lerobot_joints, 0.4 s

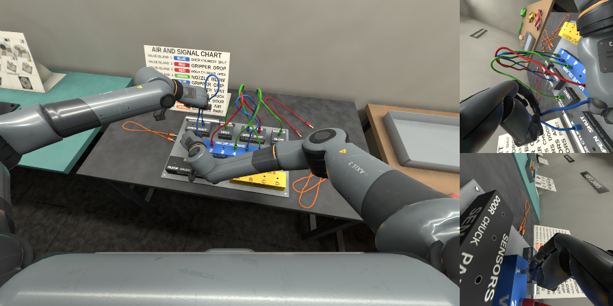R joints 62 14 -102 76 -9 -56 66, 571 136 94, 60 -24 -76, 57 80 19, 4, tips 14 37 122, 24 53 124, 6 62 126, -13 51 122. L joints 57 61 -68 102 79 -30 -50, 652 113 223, 55 0 -83, -1 100 -1, 0, tips 18 -37 108, 24 -51 110, 6 -45 64, -14 -42 56. Torso joints 773. Base. Head 0 57. Camera 119 -1 715, 54 0 -84, 0 -100 0
{"right_j1.pos": 61.6, "right_j2.pos": 13.7, "right_j3.pos": -102.2, "right_j4.pos": 75.8, "right_j5.pos": -8.7, "right_j6.pos": -55.7, "right_j7.pos": 65.9, "right_grip.pos": 4, "right_thumb_x.pos": 13.9, "right_thumb_y.pos": 37.5, "right_thumb_z.pos": 122.2, "right_index_x.pos": 24.0, "right_index_y.pos": 53.2, "right_index_z.pos": 124.1, "right_middle_x.pos": 5.6, "right_middle_y.pos": 61.9, "right_middle_z.pos": 125.9, "right_ring_x.pos": -12.9, "right_ring_y.pos": 51.4, "right_ring_z.pos": 121.5, "left_j1.pos": 56.8, "left_j2.pos": 60.9, "left_j3.pos": -68.2, "left_j4.pos": 102.1, "left_j5.pos": 78.8, "left_j6.pos": -30.2, "left_j7.pos": -49.7, "left_grip.pos": 0, "left_thumb_x.pos": 17.8, "left_thumb_y.pos": -37.0, "left_thumb_z.pos": 108.5, "left_index_x.pos": 24.3, "left_index_y.pos": -51.5, "left_index_z.pos": 109.8, "left_middle_x.pos": 5.6, "left_middle_y.pos": -44.8, "left_middle_z.pos": 63.6, "left_ring_x.pos": -13.5, "left_ring_y.pos": -42.5, "left_ring_z.pos": 56.2, "t1.pos": 773.3, "forward.pos": 0.0, "left.pos": 0.0, "turn_left.pos": 0.0, "pan.pos": 0.0, "tilt.pos": 57.3}

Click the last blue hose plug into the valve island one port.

{"right_j1.pos": 61.5, "right_j2.pos": 13.5, "right_j3.pos": -102.1, "right_j4.pos": 74.6, "right_j5.pos": -8.6, "right_j6.pos": -54.6, "right_j7.pos": 65.9, "right_grip.pos": 0, "right_thumb_x.pos": 21.6, "right_thumb_y.pos": 71.2, "right_thumb_z.pos": 105.2, "right_index_x.pos": 22.1, "right_index_y.pos": 33.0, "right_index_z.pos": 113.9, "right_middle_x.pos": 5.6, "right_middle_y.pos": 45.9, "right_middle_z.pos": 118.9, "right_ring_x.pos": -12.9, "right_ring_y.pos": 49.4, "right_ring_z.pos": 120.5, "left_j1.pos": 56.9, "left_j2.pos": 60.7, "left_j3.pos": -68.2, "left_j4.pos": 101.8, "left_j5.pos": 79.1, "left_j6.pos": -30.4, "left_j7.pos": -49.9, "left_grip.pos": 0, "left_thumb_x.pos": 18.5, "left_thumb_y.pos": -44.2, "left_thumb_z.pos": 105.1, "left_index_x.pos": 24.3, "left_index_y.pos": -43.6, "left_index_z.pos": 104.8, "left_middle_x.pos": 5.6, "left_middle_y.pos": -44.8, "left_middle_z.pos": 63.5, "left_ring_x.pos": -13.4, "left_ring_y.pos": -42.4, "left_ring_z.pos": 56.4, "t1.pos": 773.2, "forward.pos": 0.0, "left.pos": 0.0, "turn_left.pos": 0.0, "pan.pos": 0.0, "tilt.pos": 57.2}
